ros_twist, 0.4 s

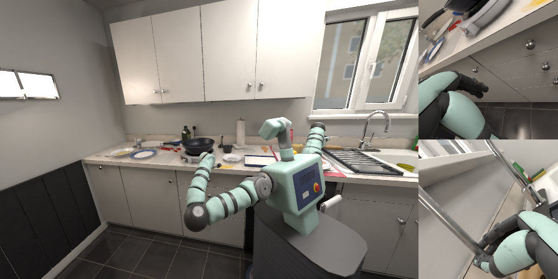R 293 -894 123, 71 -70 0, -70 -71 0, 7, tips 13 31 104, 18 50 105, 4 51 105. L 397 360 41, 0 0 -100, -100 0 0, 81, tips 13 10 103, 18 -89 104, 3 -89 105. Base. Camera -301 699 527, 83 -48 -28, -51 -86 -5

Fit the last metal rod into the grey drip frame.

right_twist: {linear: {x: 0.002, y: 0.002, z: 0.022}, angular: {x: 0.00, y: 0.00, z: 0.00}}
right_gripper: {position: 0.000}
right_thumb: {thumb_x: 0.000, thumb_y: 0.000, thumb_z: 0.000}
right_index: {index_x: 0.000, index_y: 0.000, index_z: 0.000}
right_middle: {middle_x: 0.000, middle_y: 0.000, middle_z: 0.000}
left_twist: {linear: {x: 0.000, y: 0.000, z: 0.000}, angular: {x: 0.00, y: 0.00, z: 0.00}}
left_gripper: {position: 0.081}
left_thumb: {thumb_x: 0.000, thumb_y: 0.000, thumb_z: 0.000}
left_index: {index_x: 0.000, index_y: 0.000, index_z: 0.000}
left_middle: {middle_x: 0.000, middle_y: 0.000, middle_z: 0.000}
cmd_vel: {linear: {x: 0.000, y: 0.000}, angular: {z: 0.000}}
